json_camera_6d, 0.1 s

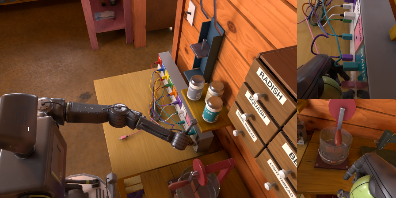R -24 366 822, 1 29 96, 100 6 -3, 12, tips 15 28 125, 15 65 125, 6 44 74, -10 41 66, -22 39 59. L 219 221 1190, 67 46 58, 49 32 -81, 9, tips 14 -30 124, 15 -65 125, 6 -43 72, -10 -40 62, -22 -39 56. Base. Camera 1125, 1 -62 -78
{"right": {"position": [-0.024, 0.366, 0.822], "rotation": [0.065, -0.957, 0.284, 0.998, 0.059, -0.032], "gripper": 0.012, "thumb": [0.015, 0.028, 0.125], "index": [0.015, 0.065, 0.125], "middle": [0.006, 0.044, 0.074], "ring": [-0.010, 0.041, 0.066], "little": [-0.022, 0.039, 0.059]}, "left": {"position": [0.219, 0.221, 1.190], "rotation": [0.562, -0.827, 0.014, 0.489, 0.319, -0.812], "gripper": 0.009, "thumb": [0.014, -0.030, 0.124], "index": [0.015, -0.065, 0.125], "middle": [0.006, -0.043, 0.072], "ring": [-0.010, -0.040, 0.062], "little": [-0.022, -0.039, 0.056]}, "base": [0.000, 0.000, 0.000]}

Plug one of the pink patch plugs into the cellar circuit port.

{"right": {"position": [-0.025, 0.366, 0.822], "rotation": [0.065, -0.956, 0.284, 0.998, 0.058, -0.033], "gripper": 0.012, "thumb": [0.015, 0.027, 0.125], "index": [0.014, 0.066, 0.125], "middle": [0.006, 0.044, 0.074], "ring": [-0.010, 0.041, 0.066], "little": [-0.021, 0.039, 0.059]}, "left": {"position": [0.218, 0.219, 1.189], "rotation": [0.561, -0.828, 0.012, 0.487, 0.319, -0.813], "gripper": 0.014, "thumb": [0.015, -0.027, 0.125], "index": [0.015, -0.067, 0.125], "middle": [0.006, -0.044, 0.074], "ring": [-0.010, -0.040, 0.063], "little": [-0.022, -0.039, 0.058]}, "base": [0.000, 0.000, 0.000]}
